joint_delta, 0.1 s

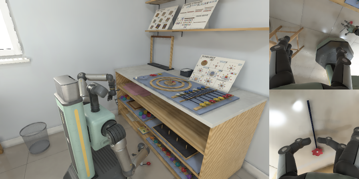R joints 5 10 -19 84 -61 -75 29, 415 -122 28, 2 4 -100, 65 76 5, 15, tips 0 -17 129, 23 103 129, 0 15 131, -23 102 129. L joints 161 52 -139 121 -84 39 -127, 410 330 585, 0 0 -100, 0 -100 0, 126, tips 0 76 145, 23 -74 147, 0 -74 147, -23 -74 147. Torso joints 158. Base. Camera -323 -897 1308, 60 70 -38, 76 -65 -2

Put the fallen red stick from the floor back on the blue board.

R499507485498505514489501t500500500i500500500m500500500r500500500 B500500500
